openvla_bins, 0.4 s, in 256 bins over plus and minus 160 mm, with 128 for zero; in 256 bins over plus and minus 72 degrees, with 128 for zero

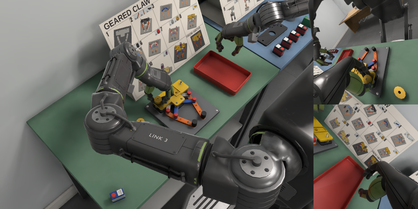R 267 -205 1164, 0 57 82, -86 -41 29, 36, tips 15 21 124, 23 72 126, 7 72 125, -10 40 66, -21 39 60. L 8 -17 1049, 0 58 82, -100 -1 1, 19, tips 16 -26 124, 23 -59 125, 6 -60 124, -10 -43 56, -22 -42 51. Base. Camera 915, 0 -57 -82

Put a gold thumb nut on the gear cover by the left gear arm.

128 128 128 128 128 128 96 128 128 128 128 128 128 128 128 128 128 128 128 128 128 128 126 129 127 128 167 184 11 128 128 128 128 128 128 128 128 128 128 128 128 128 128 128 128 128 128
